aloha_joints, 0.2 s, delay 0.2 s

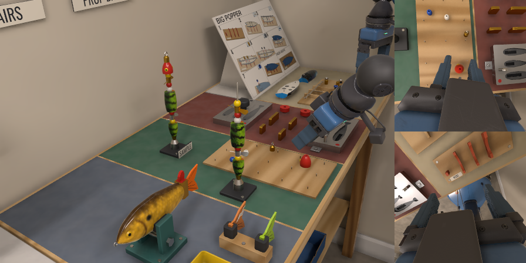R joints -31 23 88 0 -110 31, 496 32 122, 0 0 -100, 0 -100 0, 94. L joints 50 -12 113 26 -74 -45, 399 445 78, 61 7 -79, 11 -99 0, 36. Torso joints 787. Base. Camera -66 1063 489, 73 -51 -46, -59 -80 -6
[0.865, -0.202, 1.971, 0.453, -1.285, -0.779, 0.39, -0.537, 0.393, 1.530, 0.000, -1.924, 0.537, 1.00, 0.787, 0.000, 0.000, 0.000]

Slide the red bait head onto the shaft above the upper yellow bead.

[0.864, -0.215, 1.826, 0.494, -1.148, -0.866, 0.39, -0.537, 0.393, 1.531, 0.000, -1.924, 0.537, 1.00, 0.787, 0.000, 0.000, 0.000]
